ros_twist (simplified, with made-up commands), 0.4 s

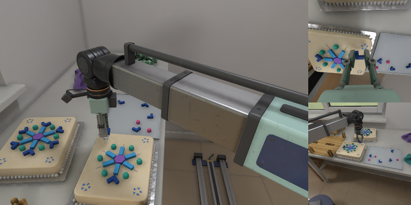R 725 246 103, 0 0 -100, 90 -43 0, 25. Base. Camera 208 379 538, 72 -44 -54, -51 -86 3

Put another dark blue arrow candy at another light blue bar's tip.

twist: {linear: {x: -0.046, y: 0.037, z: -0.028}, angular: {x: -0.01, y: -0.01, z: 0.10}}
gripper: {position: 0.022}
cmd_vel: {linear: {x: 0.000, y: 0.000}, angular: {z: 0.000}}
